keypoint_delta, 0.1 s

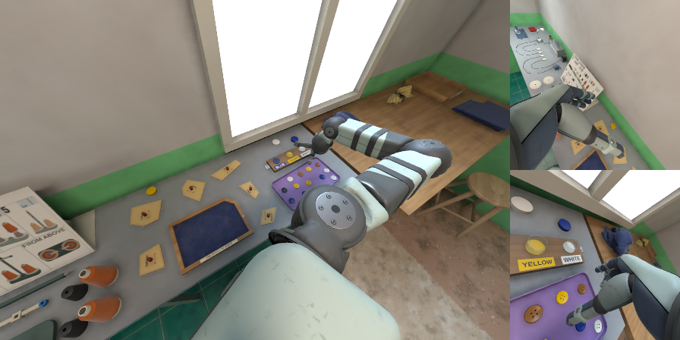R 272 602 518, 0 100 -1, 50 1 87, 56, tips 13 -8 104, 13 84 105, 5 37 62, -8 34 56. L -399 81 97, 7 56 82, 89 -40 20, 81, tips 13 10 103, 18 -89 104, 3 -89 105, -11 -90 102. Base. Head -50 54. Camera 706, 0 81 59, 100 0 0

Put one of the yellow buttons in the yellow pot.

R500514499506500512494500490t500510495i500489491m500500500r500500500 L500500500500500500500500500 B500500500
